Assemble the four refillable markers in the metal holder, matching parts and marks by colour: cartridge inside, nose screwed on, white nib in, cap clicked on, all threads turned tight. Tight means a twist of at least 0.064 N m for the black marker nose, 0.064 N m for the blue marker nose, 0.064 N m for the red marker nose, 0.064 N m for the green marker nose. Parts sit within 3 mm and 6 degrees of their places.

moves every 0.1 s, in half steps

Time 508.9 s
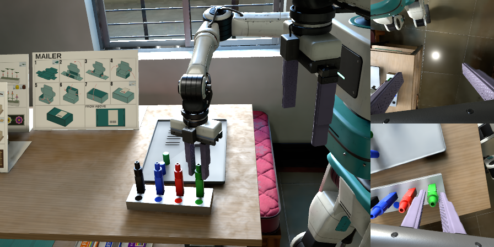C530 R498676481500600501586501450030e517593552 L548599416500600500517500401128e596547360

R500500500500500500470
hold
hold
hold
hold
hold
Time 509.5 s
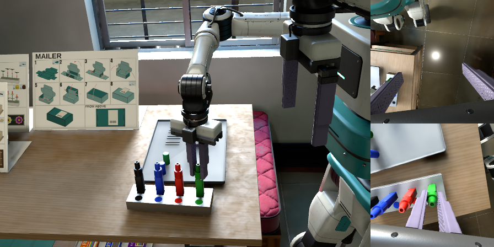C530 R498676481500600501586501450021e517593552 L548599416500600500517500401128e596547360

hold
hold
R500500500500544500504
R500500500500586502500
R500500500500600502500
R498500500500600500500e500494498
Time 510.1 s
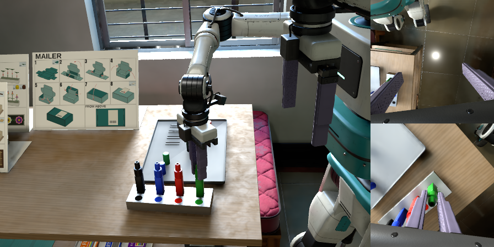C530 R498676481500600501542501409021e517593552 L548599416500600500517500401128e596547360

R498500500500600500500
R498500500500602502500
R498500500500602502500
R498500500500596502500
R498500500500572502500
